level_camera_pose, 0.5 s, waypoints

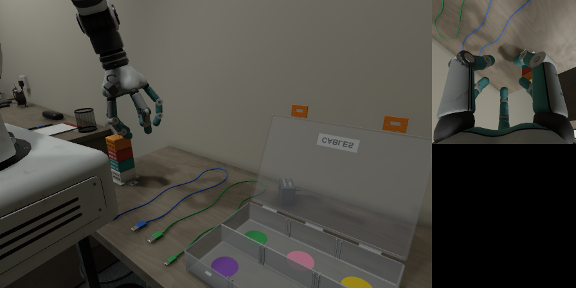R -198 193 668, 20 98 6, -64 8 76, 64, tips 0 -40 147, 38 -13 147, 24 33 146, -23 32 147, -38 -12 147. Base. Camera 1120, -1 35 94, 100 4 0
R450548417520598506436508576064t500500500i500500500m500500500r500500500l500500500 B500500500

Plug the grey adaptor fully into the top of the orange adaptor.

R490560412524596484486520597064m500499500
